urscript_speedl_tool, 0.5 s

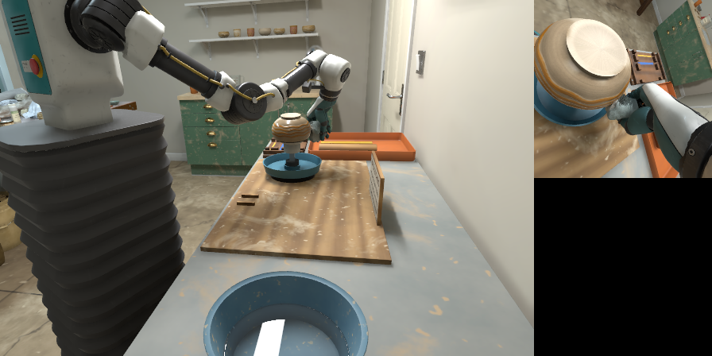R 167 284 1084, 19 97 -13, -51 21 83, 0, tips 16 46 121, 22 58 125, 4 56 125, -13 51 122, -28 54 109. Base. Camera 412, -2 36 93, 100 5 0

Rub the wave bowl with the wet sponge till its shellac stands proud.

speedl(in_tool([0.011, 0.099, -0.001, -0.02, 0.03, -0.43]), a=5)
rq_move(255)
set_thumb([0.000, 0.000, 0.000])
set_index([0.000, 0.000, 0.000])
set_middle([0.000, 0.000, 0.000])
set_ring([0.000, 0.000, 0.000])
set_little([0.000, 0.000, 0.000])
set_base([0.000, 0.000, 0.000])
